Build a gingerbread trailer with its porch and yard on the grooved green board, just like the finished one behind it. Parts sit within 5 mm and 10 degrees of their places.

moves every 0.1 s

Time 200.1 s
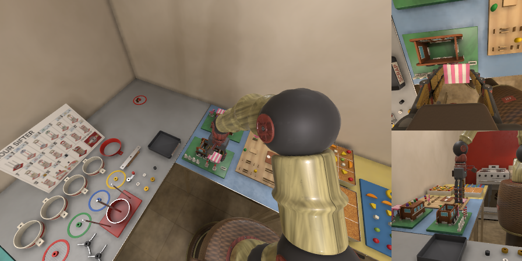C555 R526703350500600500587500451070e538552287

R494518497500496501500
R499512499
R501505498
hold
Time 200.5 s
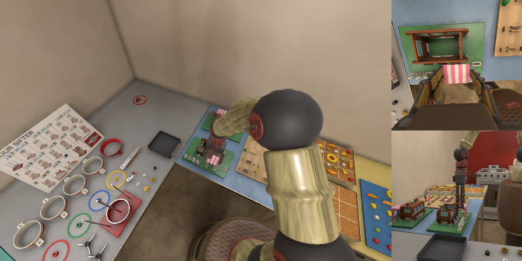C555 R524711349500600499589500455070e537555290

hold
R501498499
hold
R501501500
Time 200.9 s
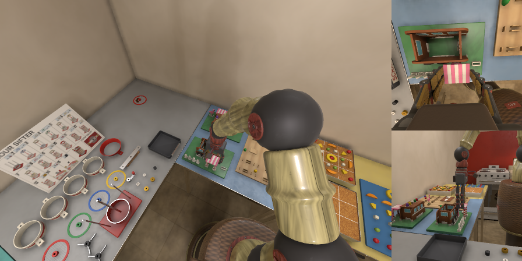C555 R524711349499600500589500455070e537556290

R500502499
R500503499
R501502499
R501501498500499500500
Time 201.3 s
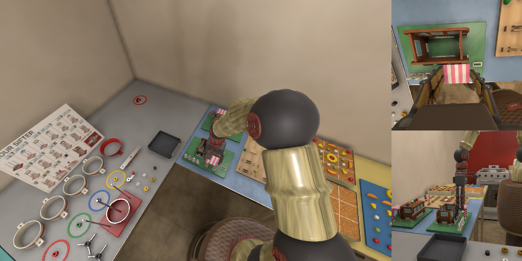C555 R524712349500600499589500455070e537556291

hold
hold
R501499499
R501499499500500500510
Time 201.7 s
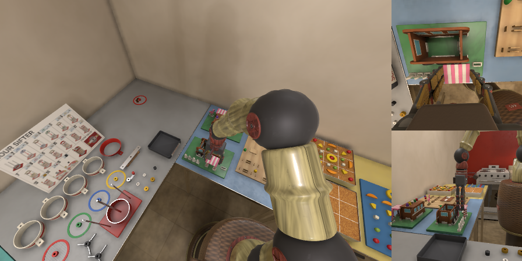C555 R524713349500600499590500456070e537557291

hold
hold
hold
hold
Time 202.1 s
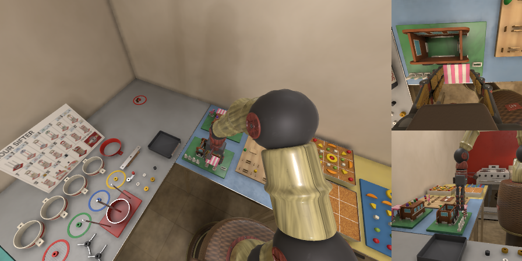C555 R524713349500600499590500456071e537557291

hold
hold
hold
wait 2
R501490499500500500460
